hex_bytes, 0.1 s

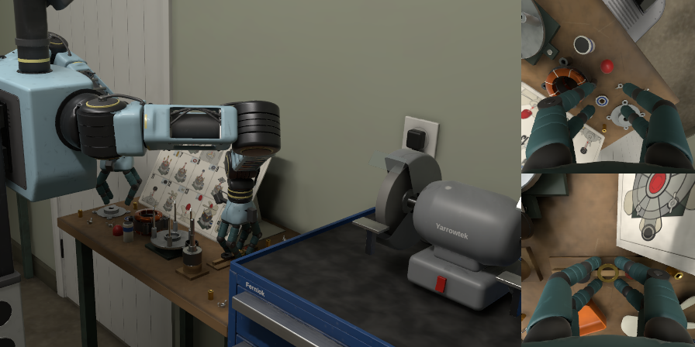R -29 684 1430, 0 100 0, 72 0 69, 17, tips 19 -17 131, 19 16 131, -19 16 131, -19 -17 131. L -350 614 1578, 0 100 0, -100 0 3, 38, tips 19 27 131, 19 -27 131, -19 -27 131, -19 27 131. Base. Camera 705, 1 32 95, 100 -3 0

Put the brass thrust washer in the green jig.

800800800800800800D8B800800800800800800800800800800800800800800800800800800A95800800800800800800800800800800800800800800800
